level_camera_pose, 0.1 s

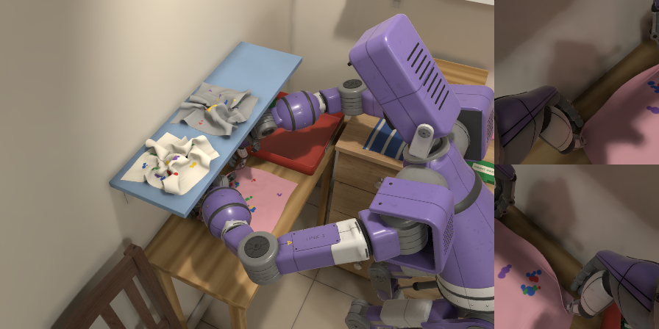R -83 1144 1062, 5 100 -2, -94 5 33, 17, tips 15 31 125, 21 62 125, 4 63 125, -13 63 122. L -200 1145 861, 4 100 -3, 81 -5 -58, 14, tips 15 -33 124, 21 -61 125, 4 -61 125, -12 -62 121. Base. Camera 1168, -3 73 68, 100 4 0
R479786516505600498406505533017t500500500i500500500m500500500r500500500 L450786465504600497581495442014t500500500i500500500m500500500r500500500 B500500500

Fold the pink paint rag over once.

R478785516505600498406505533026t500495499i500505500m500504500r500505500 L449785466504600497581495442024t500506500i500494500m500494500r500494500
